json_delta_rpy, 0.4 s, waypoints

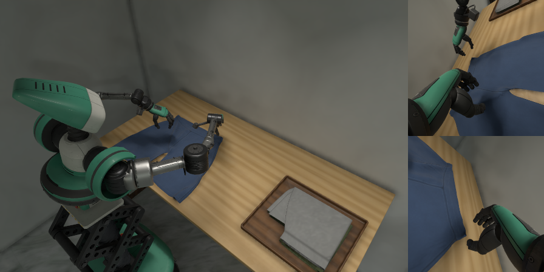R 696 -150 882, 24 -6 -97, 65 75 11, 45, tips 15 17 124, 21 77 125, 4 78 125, -13 78 122, -28 80 109. L 509 69 921, 1 -1 -100, -67 74 -2, 46, tips 15 -17 125, 21 -77 125, 4 -78 125, -13 -78 122, -28 -80 109. Base. Camera -227 -924 1930, 54 51 -67, 65 -76 -5

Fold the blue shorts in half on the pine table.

{"right": {"position": {"x": 2.2, "y": -1.6, "z": -12.3}, "rotation": {"roll": 0.1, "pitch": -1.3, "yaw": 8.0}, "grip": 0.48, "thumb": {"thumb_x": 0.1, "thumb_y": -0.3, "thumb_z": 0.0}, "index": {"index_x": 0.3, "index_y": 0.5, "index_z": 0.0}, "middle": {"middle_x": 0.0, "middle_y": -0.5, "middle_z": -0.1}, "ring": {"ring_x": 0.0, "ring_y": 0.3, "ring_z": 0.0}, "little": {"little_x": 0.0, "little_y": -0.4, "little_z": 0.0}}, "left": {"position": {"x": -101.2, "y": -121.9, "z": -5.8}, "rotation": {"roll": 1.6, "pitch": 1.6, "yaw": -16.7}, "grip": 0.47, "thumb": {"thumb_x": 0.1, "thumb_y": 0.0, "thumb_z": 0.1}, "index": {"index_x": 0.0, "index_y": -0.5, "index_z": 0.0}, "middle": {"middle_x": 0.0, "middle_y": -0.1, "middle_z": 0.0}, "ring": {"ring_x": 0.0, "ring_y": -0.3, "ring_z": 0.0}, "little": {"little_x": 0.0, "little_y": -0.2, "little_z": 0.0}}, "base": {"forward": 0.1, "left": 0.0, "turn_left": 0.0}}
